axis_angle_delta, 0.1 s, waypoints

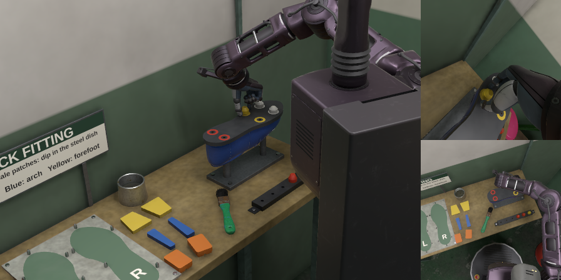R 565 -15 161, 0 0 -100, 57 -82 0, 18, tips 13 18 104, 13 61 105, 5 36 62, -8 34 55, -18 33 49. Base. Camera -838 569 959, 82 -28 -50, -35 -93 -5

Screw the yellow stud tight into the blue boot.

position: 0.0 -0.1 0.0; rotation: 0.00 0.00 1.00 26.2; gripper: 1.8; thumb: 0.0 0.0 0.0; index: 0.0 -0.1 0.0; middle: 0.0 0.0 -0.1; ring: 0.0 0.0 0.0; little: 0.1 0.0 0.1
base: 0.0 0.0 0.0
